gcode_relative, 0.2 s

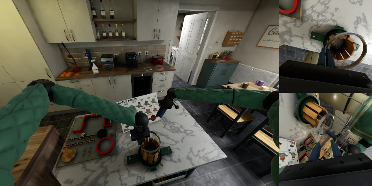R 618 -203 297, -60 63 -48, -74 -23 63, 34. L 482 -50 214, 0 1 -100, 15 -99 -1, 4. Base. Camera 154 -14 822, 82 -8 -56, -10 -99 0

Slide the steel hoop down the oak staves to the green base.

T1 G91 G1 X-9.8 Y-0.6 Z-20.7 A-1.6 B7.7 C-3.0 S33.8
T2 G91 G1 X-3.5 Y-6.0 Z-23.0 A0.0 B0.0 C-0.9 S0.0
M100 (base) 0.0 0.1 0.1
